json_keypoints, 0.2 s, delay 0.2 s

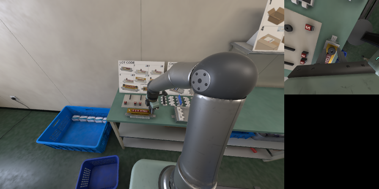R 434 130 80, 0 0 -100, -89 -45 0, 35. Camera 14 158 652, 71 7 -70, 9 -100 0
{"arm": {"points": [434.2, 130.0, 200.2, 458.6, 142.7, 80.2, 409.2, 117.8, 80.2]}}

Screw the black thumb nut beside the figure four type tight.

{"arm": {"points": [433.5, 130.0, 199.2, 441.1, 156.9, 79.3, 426.6, 103.5, 79.2]}}
